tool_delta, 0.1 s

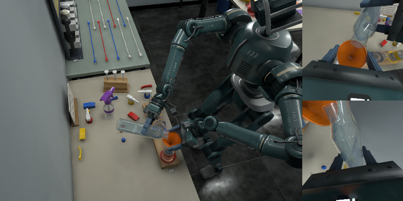R 10 871 528, -41 49 -77, -14 -87 -48, 55. L 125 900 505, -75 67 -1, 0 1 100, 79. Base. Camera 1087, 3 78 63, 100 -4 0

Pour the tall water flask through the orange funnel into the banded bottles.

R501503499500498496494 L500500500500500500494 B500500500
